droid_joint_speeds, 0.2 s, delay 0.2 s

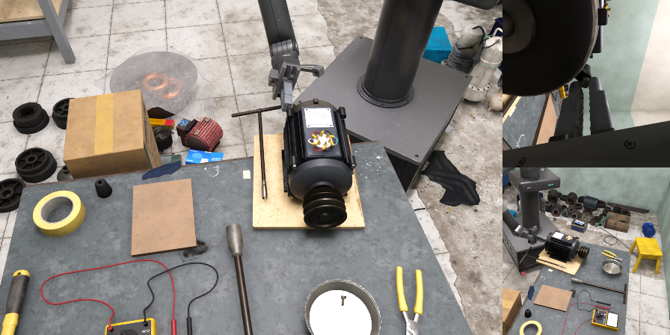R joints 62 94 18 104 -92 -71 61, 510 -98 158, 82 57 0, -13 18 98, 9. Camera 1180 293 871, -50 -38 -78, -59 81 -1

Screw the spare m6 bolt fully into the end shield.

[0.01, -0.02, 0.00, 0.04, 0.00, 0.01, -1.50, 0.86]
